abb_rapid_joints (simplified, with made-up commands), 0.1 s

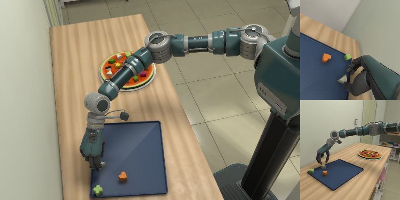R joints 78 39 -90 61 109 -48 -41, 685 -171 61, 0 0 -100, 62 79 0, 28, tips 15 25 124, 24 68 125, 6 68 125, -10 40 66, -22 39 59. Torso joints 741. Base. Camera 803 465 1067, -31 -60 -74, -89 46 0
MoveAbsJ [77.5,38.7,-89.5,60.6,108.6,-47.8,-40.7], v10, fine, tool0;
g_MoveTo 27.8;
Set_thumb [15.2,25.3,124.0];
Set_index [24.1,68.1,125.2];
Set_middle [6.4,68.1,125.4];
Set_ring [-9.6,40.1,66.0];
Set_little [-21.5,39.5,59.3];
Set_torso [741.4];
Set_base [0.0,0.0,0.0];

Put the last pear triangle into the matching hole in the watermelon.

MoveAbsJ [76.8,38.4,-89.2,60.1,108.8,-47.7,-41.5], v30, fine, tool0;
g_MoveTo 27.5;
Set_thumb [14.5,25.6,124.0];
Set_middle [6.4,67.7,125.3];
Set_ring [-9.7,40.1,66.0];
Set_little [-21.2,39.2,59.3];
